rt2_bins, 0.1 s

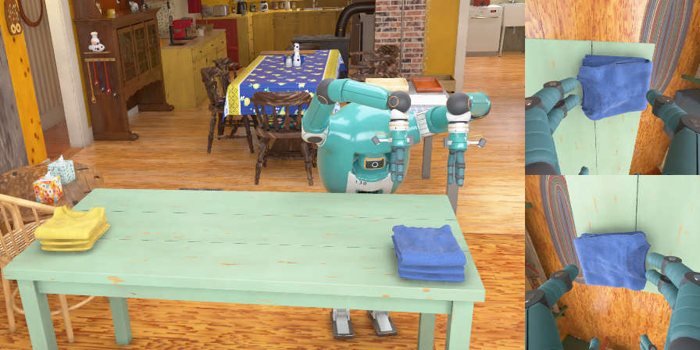R 658 -44 1028, 32 -6 -95, -93 19 -33, 84, tips 0 -51 146, 12 50 147, -12 50 147. L 691 131 1020, 30 -5 -95, 93 -20 30, 84, tips 0 51 146, 12 -50 147, -12 -50 147. Base. Camera 2243 -514 1661, -94 3 -35, 5 100 -4

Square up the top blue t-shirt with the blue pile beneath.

0 128 128 128 128 128 128 83 128 128 128 128 128 128 128 128 128 128 128 128 128 128 128 84 128 128 128 128 128 128 128 128 128 128 128 128
